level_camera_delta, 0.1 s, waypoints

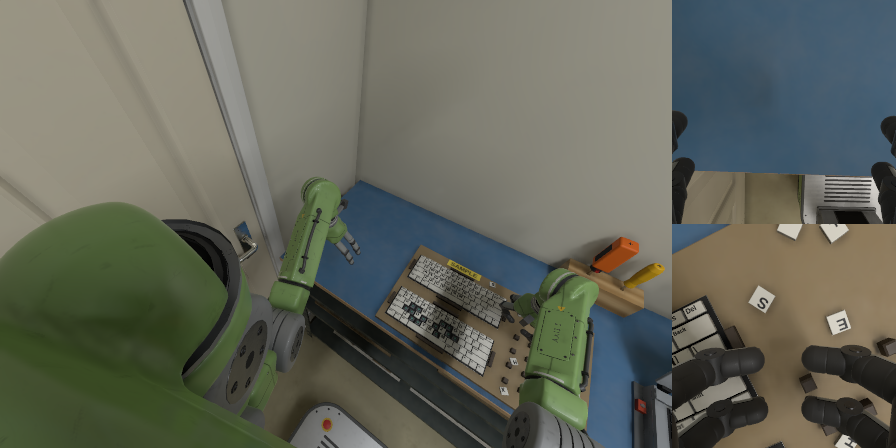R 518 737 272, 19 98 11, 50 0 -87, 22, tips 18 -19 131, 18 19 131, -18 19 130, -18 -19 131. L -6 657 485, 12 98 17, 81 0 -58, 126, tips 18 74 147, 18 -74 147, -18 -74 147, -18 74 147. Base. Camera 791, 0 75 66, 100 0 0

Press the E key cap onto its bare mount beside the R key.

R549510493501471499499i500500500m500501501r500500500 L500500500500500501500 B500501500
